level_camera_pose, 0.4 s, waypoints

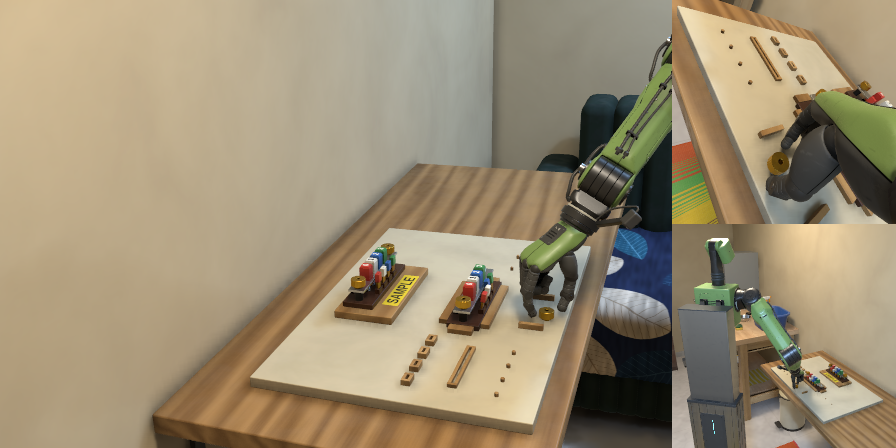R 316 630 1292, 0 100 -1, -96 0 -27, 23, tips 15 20 124, 16 73 125, 6 43 74, -10 40 66. Base. Camera 1491, -2 34 94, 100 5 0
R579658573500600499404500473023t500500500i500500500m500500500r500500500 B500500500

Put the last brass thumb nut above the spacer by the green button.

R579660573501600499404500473023m500500499
